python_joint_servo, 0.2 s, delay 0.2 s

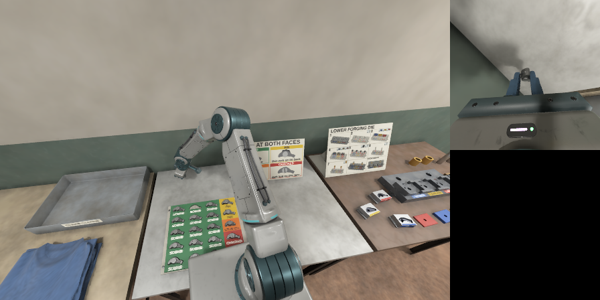R joints -1 53 29 99 -55 21 4, 616 232 59, 28 17 -95, -85 50 -16, 20. Torso joints 570. Base. Camera 4 130 787, 71 -18 -68, -24 -97 0
arm.servo_j([-0.010, 0.919, 0.506, 1.725, -0.956, 0.374, 0.075])
arm.gripper.move(0.020)
torso.move(0.570)
base.move(0.000, 0.000, 0.000)

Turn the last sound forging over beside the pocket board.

arm.servo_j([-0.115, 0.894, 0.475, 1.700, -0.923, 0.697, 0.013])
arm.gripper.move(0.018)
